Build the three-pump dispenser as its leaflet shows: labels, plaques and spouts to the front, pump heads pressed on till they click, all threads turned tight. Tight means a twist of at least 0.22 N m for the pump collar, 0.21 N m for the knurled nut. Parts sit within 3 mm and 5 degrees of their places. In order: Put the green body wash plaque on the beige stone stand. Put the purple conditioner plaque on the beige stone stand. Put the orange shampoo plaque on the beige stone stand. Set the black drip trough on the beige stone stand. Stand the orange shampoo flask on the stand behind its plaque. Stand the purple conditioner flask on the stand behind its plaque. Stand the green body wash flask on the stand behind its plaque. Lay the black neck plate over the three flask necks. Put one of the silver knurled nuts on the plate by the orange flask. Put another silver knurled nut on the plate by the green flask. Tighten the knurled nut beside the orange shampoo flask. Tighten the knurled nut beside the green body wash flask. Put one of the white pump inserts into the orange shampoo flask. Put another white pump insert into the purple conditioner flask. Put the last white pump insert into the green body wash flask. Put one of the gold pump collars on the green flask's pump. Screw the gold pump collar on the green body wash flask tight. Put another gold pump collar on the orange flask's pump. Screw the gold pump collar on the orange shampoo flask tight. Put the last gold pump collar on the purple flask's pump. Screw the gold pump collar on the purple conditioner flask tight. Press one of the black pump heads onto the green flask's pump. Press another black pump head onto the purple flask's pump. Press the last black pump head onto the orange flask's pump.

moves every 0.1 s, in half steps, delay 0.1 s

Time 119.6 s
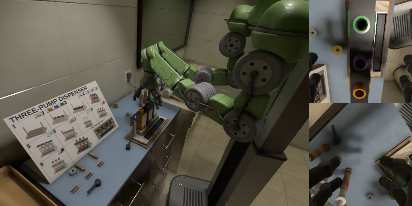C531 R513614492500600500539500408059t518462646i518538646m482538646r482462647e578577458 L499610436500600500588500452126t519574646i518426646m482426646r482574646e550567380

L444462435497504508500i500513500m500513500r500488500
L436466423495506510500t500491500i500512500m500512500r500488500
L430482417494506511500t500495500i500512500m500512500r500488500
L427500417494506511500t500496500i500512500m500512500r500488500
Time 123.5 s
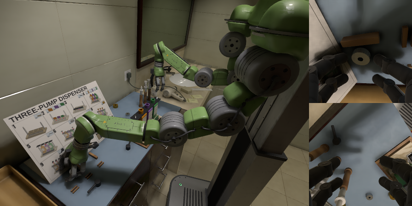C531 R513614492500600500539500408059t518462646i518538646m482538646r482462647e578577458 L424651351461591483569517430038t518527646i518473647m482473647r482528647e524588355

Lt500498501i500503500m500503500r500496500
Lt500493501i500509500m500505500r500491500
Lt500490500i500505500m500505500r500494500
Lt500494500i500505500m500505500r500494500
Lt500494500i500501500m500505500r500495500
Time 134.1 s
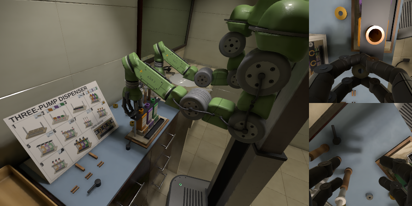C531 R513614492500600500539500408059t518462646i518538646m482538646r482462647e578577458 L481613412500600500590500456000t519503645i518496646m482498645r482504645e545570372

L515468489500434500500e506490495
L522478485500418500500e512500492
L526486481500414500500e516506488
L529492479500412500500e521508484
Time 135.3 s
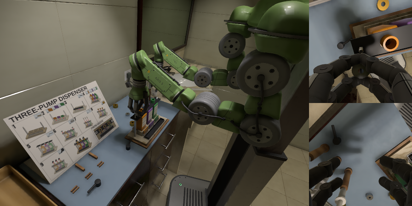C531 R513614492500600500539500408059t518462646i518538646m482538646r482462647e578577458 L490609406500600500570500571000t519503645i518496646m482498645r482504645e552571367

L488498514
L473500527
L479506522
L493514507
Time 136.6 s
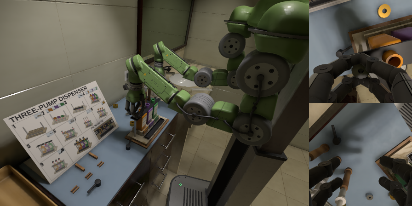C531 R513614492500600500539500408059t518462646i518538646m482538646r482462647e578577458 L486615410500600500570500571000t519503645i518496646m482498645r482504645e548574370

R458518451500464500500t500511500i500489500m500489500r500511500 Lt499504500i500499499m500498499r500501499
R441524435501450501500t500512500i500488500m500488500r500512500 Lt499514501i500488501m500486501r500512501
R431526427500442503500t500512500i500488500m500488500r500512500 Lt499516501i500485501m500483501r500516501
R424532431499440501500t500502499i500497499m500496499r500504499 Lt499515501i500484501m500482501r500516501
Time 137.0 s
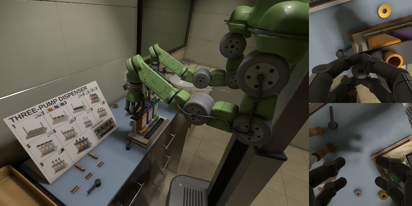C531 R507617485500600500555500416045t518470646i518531647m482531647r482469647e574579457 L486615410500600500570500571000t519505645i518495646m482497645r482505645e548574370

R418534440500440500500t500509497i500486496m500486496r500514496 Lt500507501i500491501m500491501r500509501
R412536448500440503500t500503500i500496500m500496500r500504500 Lt500501500i500497500r500503500
R407540457500438503500t500505500i500493499m500493499r500507499 L501494499m500500501
R408546467500438503500t500512496i500484494m500484494r500517494 L501470499i500501500m500501500
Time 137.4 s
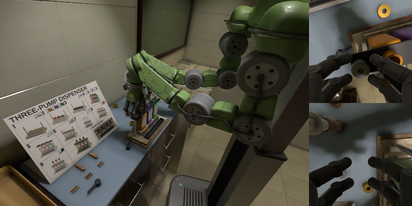C531 R487626470501600500588499453021t518481645i518518645m482518645r482482645e560580455 L486615410500600500570500571026t518521647i518479647m482479647r482521647e548574370

R415550472500442503500t500499501i500500501m500500501r500500501 L499442496500502500500
R439556480498452504500t500496502i500506503m500506503r500494503 L483432475500512500500
R465558488498462504500r500489504 L465440453500522500500
R486538497500478503500 L449462435500526500500
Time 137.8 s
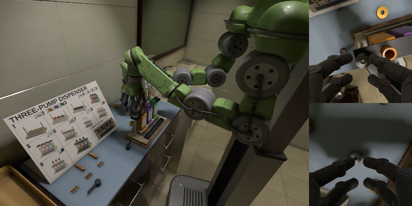C531 R469637464501600500600499494016t518482646i518515645m482515645r482486645e545579454 L484605408500600500573500568024t518520646i518480647m482480647r482520646e547567369

L443486422499526501500
L448502410499526501500
L458506406500526500500
L472508401500526500500
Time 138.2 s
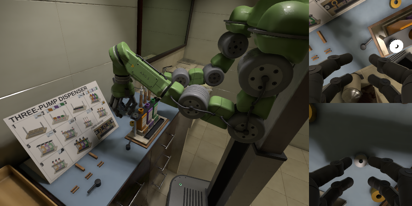C531 R467642463501600500600499504023t518480647i518519647m482519647r482480647e544580454 L474601394500600500584500555024t518520646i518480647m482480647r482520646e540565365

L482510400499526501500
L490510412499522501500
L495508429499518501500
L499504460
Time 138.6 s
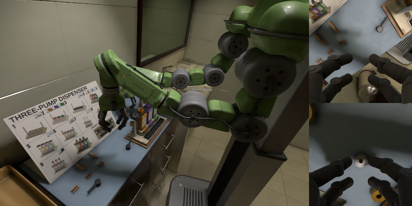C531 R467642463500600500600500504023t518480647i518520647m482519647r482480647e544580454 L467603371500600501593500536024t518520646i518480647m482480647r482520646e539568358

L502502487
hold
hold
hold
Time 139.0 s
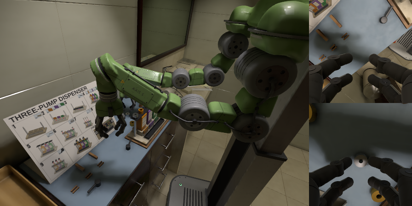C531 R467642463500600500600500503023t518480647i518520647m482519647r482480647e544580454 L467604366500600500595500532024t518520646i518480647m482480647r482520646e539569356

hold
R504526499501500501500
R504552499501502501500
R503556500
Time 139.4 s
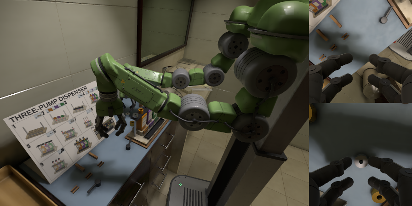C531 R467642463500600500600500503023t518480647i518520647m482519647r482480647e544581454 L467604366500600500595500532024t518520646i518480647m482480647r482520646e539569356

R501542501e496502501
R503524500e499498501
hold
hold
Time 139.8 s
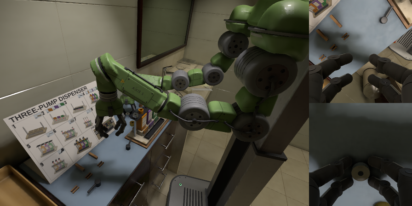C531 R467654463500600501600500503023t518480647i518520647m482520647r482480646e544583454 L467604366500600500595500532024t518520646i518480647m482480647r482520646e539569356

hold
Rt500503500i500497500m500497500r500503500
Rt500505500i500495500m500495500r500505500
Rt500505500i500495500
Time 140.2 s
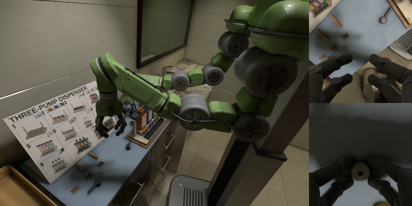C531 R467653463500600501600500503021t518482647i518519647m482519647r482481647e544583454 L467604366500600500595500532024t518520646i518480647m482480647r482520646e539569356

Rt500505500i500495500m500494500r500505500
Rt500505500i500495500m500494500r500505500
Rt500505500i500495500r500505500
Rt500505500i500495500m500493499r500505500
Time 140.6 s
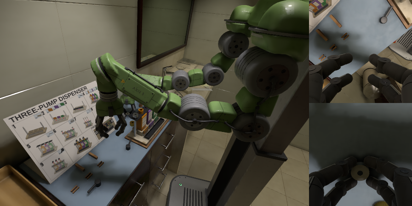C531 R467653463500600501600500503008t518488647i518513647m482515647r482487647e544583454 L467604366500600500595500532024t518520646i518480647m482480647r482520646e539569356

Rt500503500i500494500m500493499r500505500
Rt500499500i500497500r500505500
Ri500499500m500494500r500500499
Rt500504498i500494497m500496498r500505498
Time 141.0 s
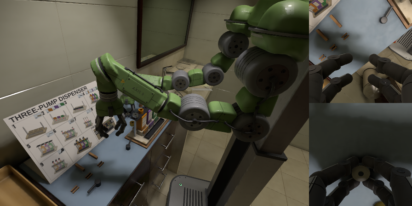C531 R467653463500600501600500503004t518490647i518510648m482510647r482491647e544583454 L467604366500600500595500532024t518520646i518480647m482480647r482520646e539569356

Rt500509497i500489495m500491496r500510496
R501496501t500511496i500485493m500488494r500514494
R501470501
R503438500t500508497
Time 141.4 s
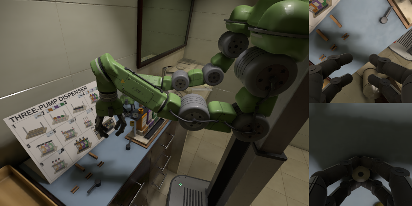C531 R467653463500600501600500503000t519494646i518506646m482507646r482494646e544583454 L467604366500600500595500532024t518520646i518480647m482480647r482520646e539569356

R504414499i500488495r500511495
R504400499
R503394500m500489495
R501394501i500487494
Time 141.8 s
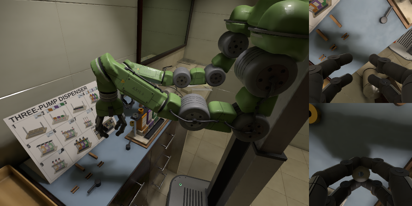C531 R467634463499600501600501503000t519494646i518506646m482506646r482495646e545578454 L467604366500600500595500532024t518520646i518480647m482480647r482520646e539569356

R500396500
R500398500r500512495
R503408500
R504426499
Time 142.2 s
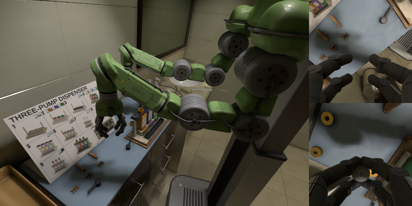C531 R467612463499600501600501503000t519494646i518506646m482506646r482495646e543568454 L467604366500600500595500532024t518520646i518480647m482480647r482520646e539569356

R503456500
hold
R503498500
hold
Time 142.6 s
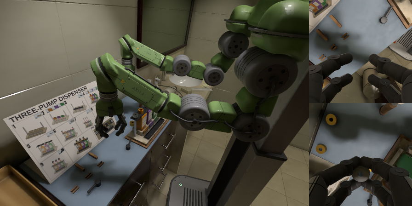C531 R467605463499600501600500503000t519494646i518506646m482506646r482495646e542561454 L467604366500600500595500532024t518520646i518480647m482480647r482520646e539569356

B500500499
B496497490
B489491473
B481486456
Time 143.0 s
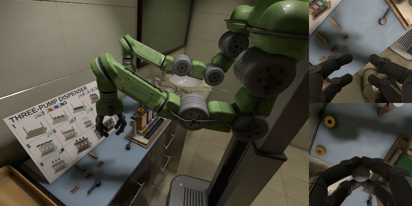C531 R469605466500600501600500501000t519494646i518506646m482506646r482495646e544561455 L467604369500600500595500530024t518520646i518480647m482480647r482520646e539569357

Rt500508496 B476482444
B473480439
B474480440
B478484449
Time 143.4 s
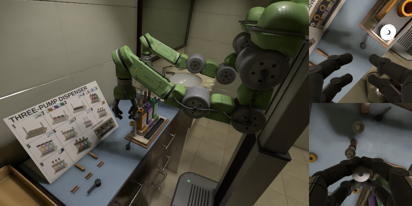C531 R497605494500600501599500484000t519494646i518506646m482506646r482495646e565561469 L478604399499600500599501514024t518520646i518480647m482480647r482520646e546569373

B485489463
B493495481
hold
hold
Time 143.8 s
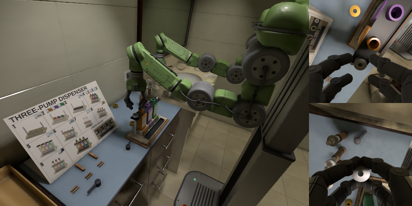C531 R513605507499600500597501474000t519494646i518506646m482506646r482495646e581561477 L485603413499600500600501504024t518520646i518480647m482480647r482520646e550569384

hold
hold
hold
hold
